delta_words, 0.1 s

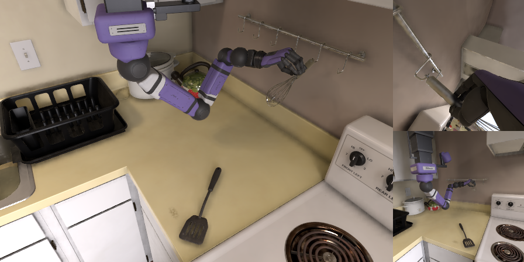R 367 431 913, 75 50 -43, 38 -86 -34, 15, tips 15 29 122, 22 60 122, 5 58 123, -13 56 119, -28 57 107. Base. Camera 850, -1 61 79, 100 1 0

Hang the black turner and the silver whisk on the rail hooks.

R down 11 away 2 tipaway 4 cw 1 tipright 3 close 14t501530487i499486496m500493497r501496498l500500500 B500500500
